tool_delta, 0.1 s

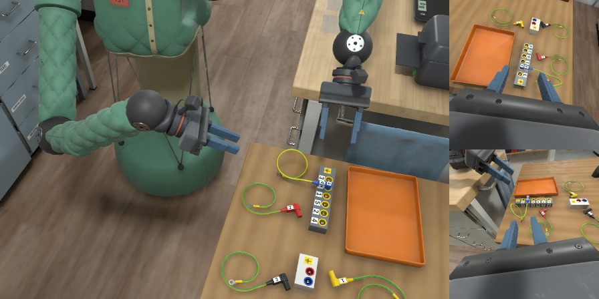R 18 719 610, 90 43 -8, -5 -9 -100, 28. L 261 725 635, -15 68 -72, -97 4 24, 60. Camera 868, 0 77 63, 100 0 0

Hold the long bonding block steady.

R506506552502496503500 L489501521499494500500
